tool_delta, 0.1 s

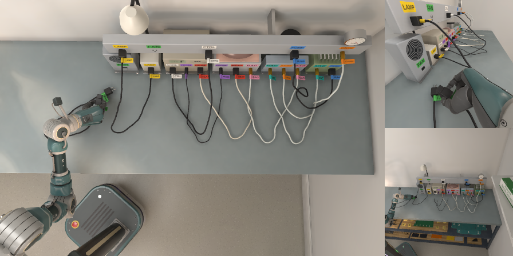R -386 1203 271, -2 79 61, 100 0 3, 10, tips 17 29 124, 16 64 125, 6 45 62, -10 43 55, -22 42 51. Base. Camera 2125, 0 99 13, 100 0 0

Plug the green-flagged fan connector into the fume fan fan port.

R498505507511500486490t503532486i505468485m500500500r500499501l500500500 B500500500
